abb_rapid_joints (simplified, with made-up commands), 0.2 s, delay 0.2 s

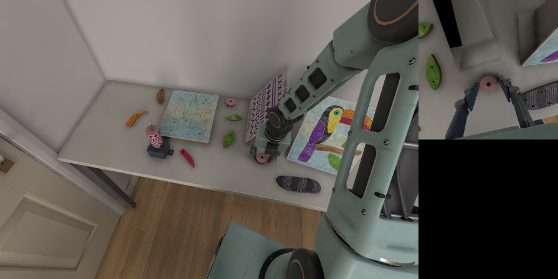R joints -12 38 10 126 -35 12 42, 409 143 31, 10 3 -99, 21 -98 0, 58. Torso joints 418. Base. Camera -16 165 721, 49 23 -84, 43 -90 0
MoveAbsJ [-12.4,38.2,9.8,126.5,-35.0,11.6,41.7], v10, fine, tool0;
g_MoveTo 57.8;
Set_torso [418.1];
Set_base [0.0,0.0,0.0];

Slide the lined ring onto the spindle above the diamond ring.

MoveAbsJ [-13.2,38.9,8.9,126.5,-35.3,10.6,42.0], v20, fine, tool0;
g_MoveTo 38.8;
Set_base [0.0,-0.3,0.0];
